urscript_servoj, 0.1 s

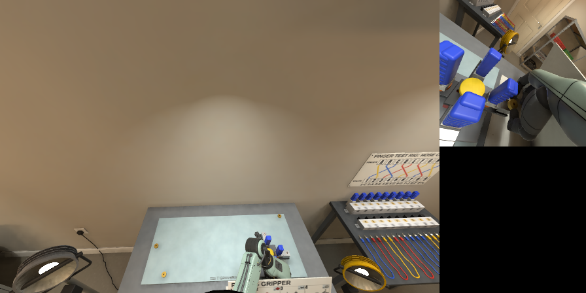R joints 21 -4 94 -38 -89 77, 369 -244 111, -14 2 -99, -18 -98 0, 7, tips 16 37 129, 29 73 131, 8 53 88, -13 49 78. Torso joints 835. Base. Camera 116 6 1071, 80 5 -60, 7 -100 0
servoj([0.3669, -0.0762, 1.6385, -0.6612, -1.5606, 1.3453])
rq_move(239)
set_thumb([0.016, 0.037, 0.129])
set_index([0.029, 0.073, 0.131])
set_middle([0.008, 0.053, 0.088])
set_ring([-0.013, 0.049, 0.078])
set_torso([0.835])
set_base([0.000, 0.000, 0.0000])

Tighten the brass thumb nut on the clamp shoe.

servoj([0.3672, -0.0715, 1.6336, -0.6609, -1.5609, 1.3451])
rq_move(255)
set_thumb([0.023, 0.039, 0.128])
set_index([0.025, 0.071, 0.129])
set_middle([0.008, 0.053, 0.089])
set_base([0.000, 0.000, 0.0001])
